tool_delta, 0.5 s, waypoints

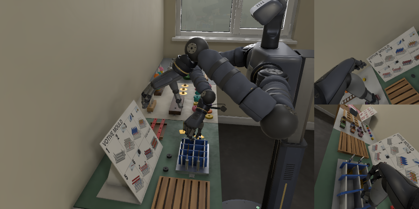R 176 711 1153, -5 100 -4, -68 -6 -73, 5, tips 18 32 106, 18 62 108, 6 43 74, -10 40 66, -22 39 60. L 18 386 860, 0 100 0, 98 0 -17, 96, tips 15 12 123, 21 -106 124, 4 -106 125, -13 -107 122, -28 -104 102. Base. Camera 813, 0 41 91, 100 1 0

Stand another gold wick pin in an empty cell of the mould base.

R343374498505501498500t500500500i500500500m500500500r500500499l500500499 L500500500500500500500 B500500500
